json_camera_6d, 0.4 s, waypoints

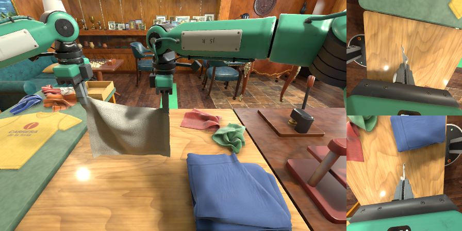R -25 -25 531, 0 85 53, 0 53 -85, 4. L -289 -50 516, 0 84 54, 0 -54 84, 3. Base. Head 0 32. Camera 1323, 0 -85 -53
{"right": {"position": [-0.025, -0.025, 0.531], "rotation": [1.000, 0.003, -0.003, -0.004, 0.530, -0.848], "gripper": 0.004}, "left": {"position": [-0.289, -0.050, 0.516], "rotation": [-1.000, -0.001, -0.001, 0.000, -0.537, 0.844], "gripper": 0.003}, "base": [0.000, 0.000, 0.000], "head": [-0.001, 0.560]}

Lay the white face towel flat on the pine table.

{"right": {"position": [-0.025, -0.017, 0.550], "rotation": [1.000, 0.005, -0.006, -0.008, 0.530, -0.848], "gripper": 0.002}, "left": {"position": [-0.301, -0.040, 0.537], "rotation": [-1.000, 0.000, 0.000, 0.000, -0.543, 0.840], "gripper": 0.000}, "base": [0.000, 0.000, 0.000], "head": [-0.002, 0.560]}
